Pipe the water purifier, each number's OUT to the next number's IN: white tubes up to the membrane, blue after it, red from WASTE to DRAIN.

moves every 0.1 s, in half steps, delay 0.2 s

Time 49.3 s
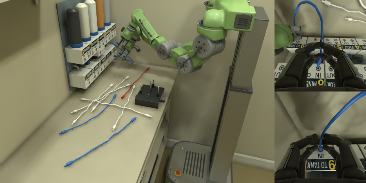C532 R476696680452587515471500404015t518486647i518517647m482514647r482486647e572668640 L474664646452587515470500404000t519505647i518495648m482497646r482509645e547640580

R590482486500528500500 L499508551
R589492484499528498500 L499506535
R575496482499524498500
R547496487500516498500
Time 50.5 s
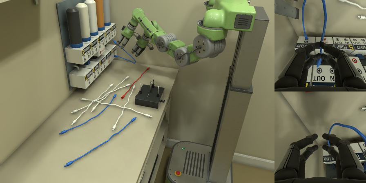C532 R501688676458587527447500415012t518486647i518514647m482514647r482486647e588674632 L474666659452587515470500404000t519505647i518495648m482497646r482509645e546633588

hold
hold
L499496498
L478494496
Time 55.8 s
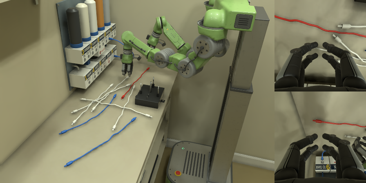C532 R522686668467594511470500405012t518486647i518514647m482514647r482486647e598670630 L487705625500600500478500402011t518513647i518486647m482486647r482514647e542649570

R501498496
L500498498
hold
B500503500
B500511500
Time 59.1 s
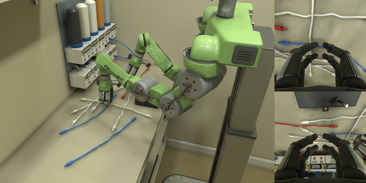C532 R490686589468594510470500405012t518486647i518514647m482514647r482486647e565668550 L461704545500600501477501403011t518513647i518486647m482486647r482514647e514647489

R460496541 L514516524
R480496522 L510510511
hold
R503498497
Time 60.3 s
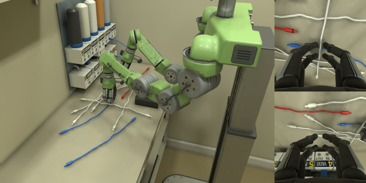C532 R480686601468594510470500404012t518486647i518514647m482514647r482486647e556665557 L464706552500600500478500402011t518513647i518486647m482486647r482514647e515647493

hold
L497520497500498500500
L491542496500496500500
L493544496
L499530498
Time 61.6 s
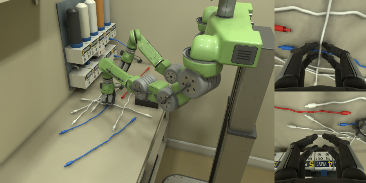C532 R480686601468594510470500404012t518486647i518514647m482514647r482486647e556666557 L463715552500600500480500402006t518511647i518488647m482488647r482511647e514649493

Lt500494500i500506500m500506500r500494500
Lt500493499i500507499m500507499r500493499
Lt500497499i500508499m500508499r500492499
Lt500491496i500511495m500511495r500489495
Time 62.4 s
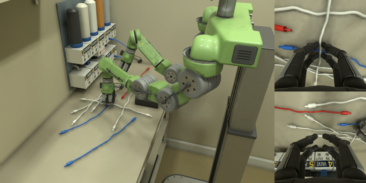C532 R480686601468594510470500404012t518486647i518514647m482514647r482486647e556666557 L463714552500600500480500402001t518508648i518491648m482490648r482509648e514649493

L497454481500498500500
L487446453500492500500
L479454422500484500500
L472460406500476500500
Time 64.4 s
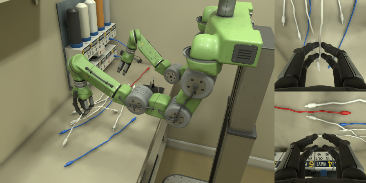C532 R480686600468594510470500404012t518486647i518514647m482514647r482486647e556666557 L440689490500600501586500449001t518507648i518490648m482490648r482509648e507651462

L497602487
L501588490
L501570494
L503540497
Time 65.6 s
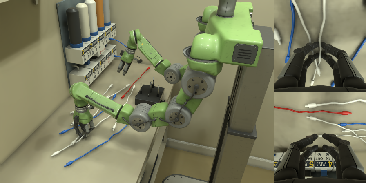C532 R480686601468594510470500404012t518486647i518514647m482514647r482486647e556666557 L439714484500600500586501449001t518507648i518490648m482490648r482509648e510667459

L503502455
L504504470
L504504484
hold
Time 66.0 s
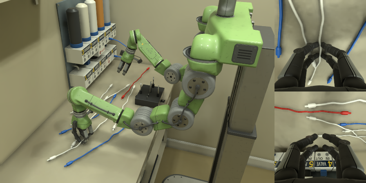C532 R480686600468594510470500404012t518486647i518514647m482514647r482486647e556666557 L439714476499600501586501449001t518507648i518490648m482490648r482509648e512669455

hold
hold
Lt500474485m500536477
Lt500481489i500528484m500528484r500473484
Lt500495496i500510494m500511494r500490494
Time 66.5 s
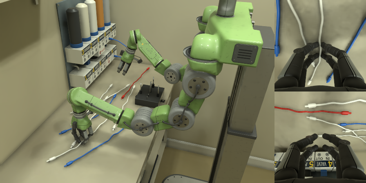C532 R480686601468594510470500404012t518486647i518514647m482514647r482486647e556666557 L439714476499600500586501449001t518507648i518490648m482490648r482509648e512669455

Lt500505499i500498498m500498498r500503498
Lt500506499i500495499m500496499r500504499
Lt500506500r500505500
Lm500496500r500504500
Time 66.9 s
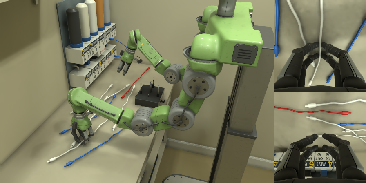C532 R480686600468594510470500404012t518486647i518514647m482514647r482486647e556666557 L439715475500600500586500449006t518511646i518489646m482489646r482511646e512669455

Lt500503500i500497500r500504500
R501500494500502500500 L504496501m500497500
R503504474499518498500 L510474511t501500500i500501500m500501500r500499500
R502510445498536493500 L517448523500498500500t500490497i500514495m500514495r500486495
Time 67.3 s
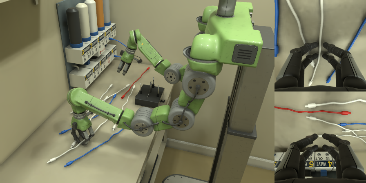C532 R480686600468594510470500405012t518486647i518514647m482514647r482486647e556666557 L439715475500600500586500449013t518515646i518486646m482486646r482515646e512669455

R503514416495556488500 L522434526500496500500t500479490i500529485m500529485r500471485
R502520395489572485500 L528436521500494500500t500499500i500502500m500502500r500498500
R500524386487580486500 L533448506500490500500t500506503i500491504m500492504r500508504
R498526386485582488500 L537462493500486498500t500506503
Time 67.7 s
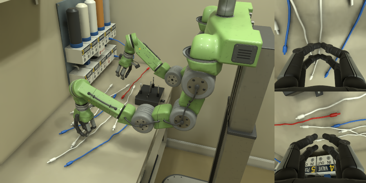C532 R481690585480597516437500422012t518486647i518514647m482513647r482486647e556667549 L443703480500600500588501452000t518508644i518496643m482494643r482506643e513664457

R498528388482582489500 L538478481500484498500
R497532390482582491500 L538490471500484498500
R496540394481582495500 L540500463500484500500m500499500
R497546400480578499500 L540508459500484500500
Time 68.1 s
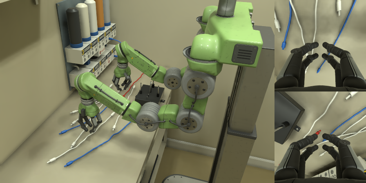C532 R480696561497599512404500471012t518486647i518514647m482513647r482486647e552666542 L451698477500600501592500461010t519513647i518487646m482487647r482513647e519663454

R500548419483564502500 L540522459500484498500
R501544440487548503500 L539532460499484498500
R502526468493528502500 L531538467498488500500
Re511472499 L523538475498492500500e539490485
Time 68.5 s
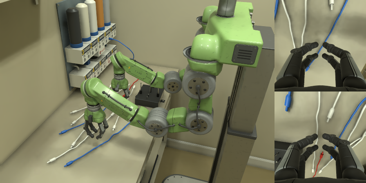C532 R480706543500600502402500518012t518486647i518514647m482513647r482486647e551671538 L459702468500600501596500472010t519513647i518487646m482487647r482513647e528667449

L514524487e530462489
L507508498500498500500
hold
hold
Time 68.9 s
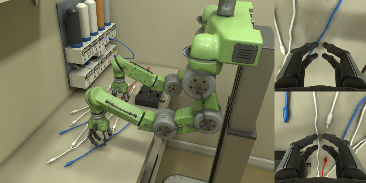C532 R480707542500600501403500523012t518486647i518514647m482513647r482486647e552672538 L462707465500600500597500476010t519513647i518487646m482487647r482513647e534664447

hold
hold
L504498501
R504498501 L503498503
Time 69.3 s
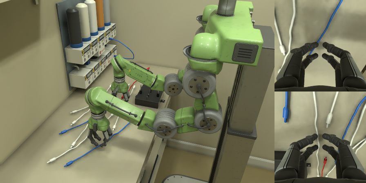C532 R480707542500600501403500523012t518486647i518514647m482513647r482486647e552672538 L461707465500600500597500476010t519513647i518487646m482487647r482513647e534665447

hold
L502498500
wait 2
B500496500
B500487500
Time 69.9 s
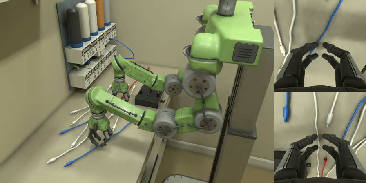C532 R480707542500600501403500523012t518486647i518514647m482513647r482486647e552672538 L462707465500600500597500476010t519513647i518487646m482487647r482513647e534665447

B500473500
B500460500
B500450499
B500443499
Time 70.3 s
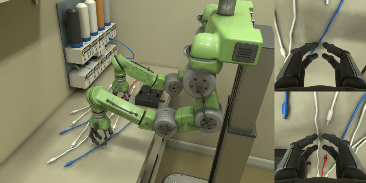C532 R482707548500600501403500522012t518486647i518514647m482513647r482486647e555672547 L463708471500600501597500476010t519513647i518487646m482487647r482513647e537665457

B500440499
B500440500
B500446500
B500453500
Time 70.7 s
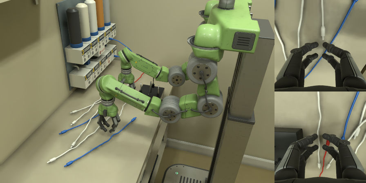C532 R490707573500600500403500523012t518486647i518514647m482513647r482486647e562672570 L471707496500600500597500476010t519513647i518487646m482487647r482513647e544665480

B500464499
B500478500
R500498494 B500491500
hold
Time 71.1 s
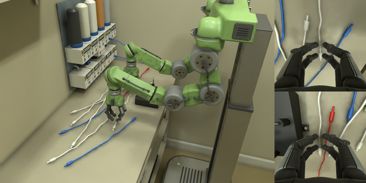C532 R495707589500600500403500523012t518486647i518514647m482513647r482486647e566672584 L476707513500600500597500476010t519513647i518487646m482487647r482513647e548665494

hold
hold
hold
hold
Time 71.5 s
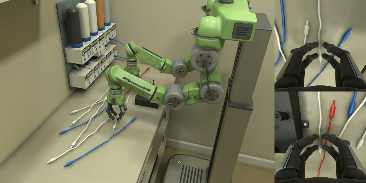C532 R495707590500600501403500523012t518486647i518514647m482513647r482486647e567672586 L477707513500600500597500476010t519513647i518487646m482487647r482513647e549665496

hold
hold
hold
R502502499 L501502496500498500500
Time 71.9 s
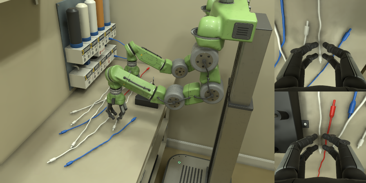C532 R495707591500600500403500523012t518486647i518514647m482513647r482486647e567672586 L477707514500600500597500476010t519513647i518487646m482487647r482513647e549665496

R503520505500498500500 L496520491500490500500
R504538509e509518504 L492538483500484500500
R502540507e508520502 L495540488500488500500e497516497
R501532502 L499530496
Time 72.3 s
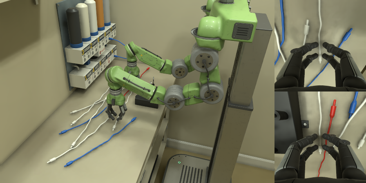C532 R496710591500600501402500522012t518486647i518514647m482513647r482486647e568674586 L476710513500600500598500480010t519513647i518487646m482487647r482513647e549667495

R502516500 L502514499500498502500
R504506499
Li500499500
hold
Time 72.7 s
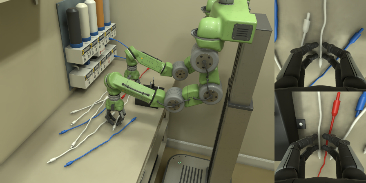C532 R495715592500600501402499522011t518486647i518513647m482513646r482486647e568677586 L475715511500600500599500484010t519513646i518487646m482487646r482513646e549668495

Rt500503500i500497500m500498500r500503500 Lt500498500i500502500m500502500r500498500
Rt500505500i500495500m500496500r500505500 Lt500495500i500504500m500505500r500495500
Ri500495500r500505500
Rt500505500i500495500m500495500r500505500 Lt500495500i500504500m500505500r500495500
Rt500505500i500495500m500495500r500506500 Lt500495500i500505500m500505500r500495500
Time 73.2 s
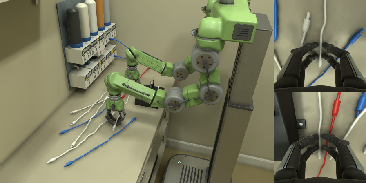C532 R495715592499600501402499522006t518489647i518511647m482513646r482489647e568677586 L475715511500600500599500484007t519511646i518488646m482489646r482511646e549668495

Rt500505500i500494500m500495500r500506500 Lt500495500m500506500
Rt500506499i500493499m500493499r500507499 Lt500494499i500506499m500507499r500493499
Rt500508499i500492499m500492499r500508499 Lt500493499i500507499m500505499r500492499
Rt500510495i500486494m500487494r500514494 Lt500490495i500513494m500514494r500486494
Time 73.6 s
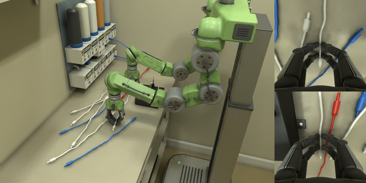C532 R495714592499600501402499522002t519492648i518510648m482511648r482492648e568677586 L475714511499600500599501484001t519508648i518490648m482491648r482509648e549668495

Rt500526485i500464478m500465478r500536477 Lt500474485i500535478m500535478r500465478
Rt500539471i500449456m500449457r500551455 Lt500462472i500550458m500551457r500451457
Rt500543466i500445448m500446449r500554447 Lt500459467i500554450m500554449r500447449
R504504501500498498500 L504504501500502500500r500447450
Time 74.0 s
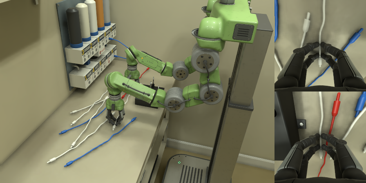C532 R495714592499600501402499522000t519493648i518509648m482510648r482493648e568676586 L475714511499600500599500484000t518507648i518490648m482491648r482508648e549668495

R503482503502492499500r500553448 L502482509498510500500m500553450
R505456505507482498500t500542467m500446450 L502456523494520500500
R502436515513468499500 L499438553489536503500
R504438526517458498500 L498440582484548504500
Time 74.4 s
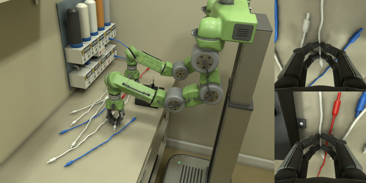C532 R495712592500600502402500518000t519493648i518509648m482510648r482494648e568674586 L475712513500600499598500480000t518506647i518490648m482492648r482508648e548666496

R501448535517454498500 L493450601484554506500
R498460541516454500500 L489462609487554509500
R497470545516454504500 L484474610489552510500
R500476549515454506500 L482480609491550510500
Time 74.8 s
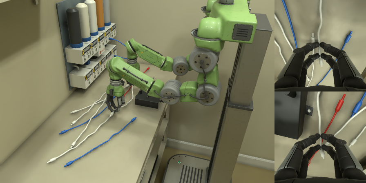C532 R495700598499599513401500488000t519493648i518509648m482510648r482494648e568666586 L474701530494599489586500448000t518506647i518490648m482492648r482508648e544659505

R503480552515456508500 L480484609493550511500
R505482555515456508500 L480488609495552513500
R504488557514454510500 L481494607497554514500
R502494558512454511500 L479498606497554514500
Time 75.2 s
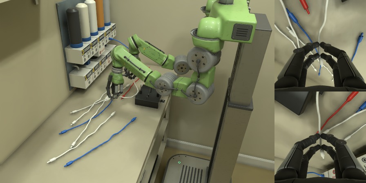C532 R495696609488597521410499457000t519493648i518509648m482510648r482494648e572668588 L469697553482597486561500421000t519506647i518490648m482492648r482508648e539656517

R500502556512454511500 L479502606498554516500
R496504555512454511500e515512508 L479506606498554516500e492492546
R493510550512456511500e513504507 L481514605500552516500e495494542
R490514547511456513500e533492508 L484518603501552519500e496500538
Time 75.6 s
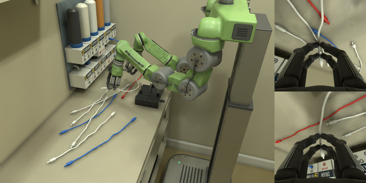C532 R494695622474594523430497429000t519493648i518509648m482510648r482494648e577672591 L464697575469595492526500403000t519506647i518490648m482492648r482508648e537654528

R489518543511458513500e524490502 L486526602501550519500e499504535
R486516538509460513500e518508509 L489530598504548517500e499500520
R488518530507466512500 L491536584504542516500
R488512524506474510500 L491532566505532514500
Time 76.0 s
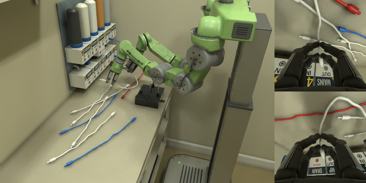C532 R491698631461590520452499412000t519493648i518509648m482510648r482494648e582671592 L461701595458591502494500400000t519506647i518490648m482492648r482508648e536653535

R493506513505486505500 L495518536504518507500
hold
hold
hold
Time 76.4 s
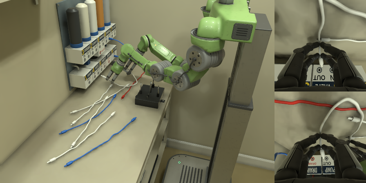C532 R489701636453587515470500405000t519493648i518509648m482510648r482494648e583674594 L459707610453587514471499404000t519506647i518490648m482492648r482508648e536653540

hold
hold
L499500496
R499498496 L497500495
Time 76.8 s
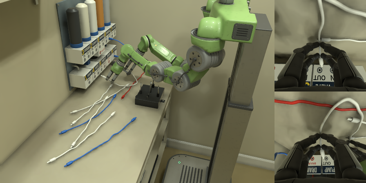C532 R489701636452587515470500405000t519493648i518509648m482510648r482494648e583674594 L459707610453587515471500404000t519506647i518490648m482492648r482508648e536654539

hold
R501498496 L501498496
hold
L501498496500500502500
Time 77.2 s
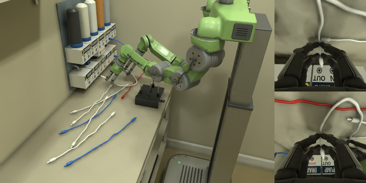C532 R488701636452587515470500405000t519493648i518509648m482510648r482494648e583674594 L459707610453587515471500404000t519506647i518490648m482492648r482508648e536654539

L500498500
L489492512
L475486525
L472482520
